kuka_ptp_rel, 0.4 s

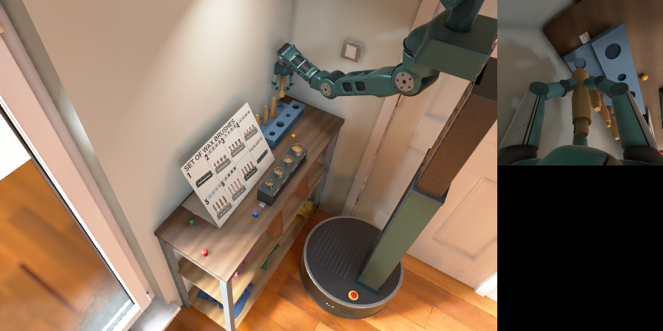R joints 18 48 51 -28 -70 -134, 628 -230 142, 0 0 -100, -48 88 0, 14, tips 0 -14 151, 14 8 151, -13 8 151. Torso joints 766. Base. Camera 18 1042 1233, 34 -54 -77, -84 -54 1

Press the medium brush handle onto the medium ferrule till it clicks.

PTP_REL {A1 0.03, A2 0.13, A3 -0.82, A4 -0.11, A5 0.61, A6 0.32}
GRIP(29.5)
SET_torso({t1 7.6})
